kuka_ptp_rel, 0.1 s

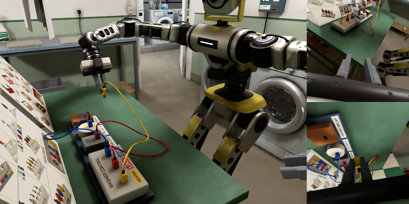R joints 99 39 -102 79 -51 66 118, 523 -105 143, -3 58 -81, -100 -5 0, 13. L joints 66 97 -79 65 -22 90 -102, 344 529 158, 39 -78 -49, -89 -45 0, 32. Torso joints 326. Base. Camera 747 712 461, -44 -80 -41, -88 48 -1

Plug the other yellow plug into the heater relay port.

R: PTP_REL {A1 0.20, A2 1.11, A3 -0.11, A4 0.90, A5 -0.23, A6 -0.18, A7 0.35}
R: GRIP(0.0)
L: PTP_REL {A1 -0.01, A2 -0.14, A3 0.03, A4 0.04, A5 -0.03, A6 -0.17, A7 0.08}
SET_base({forward 0.0, left 0.0, turn_left 0.47})
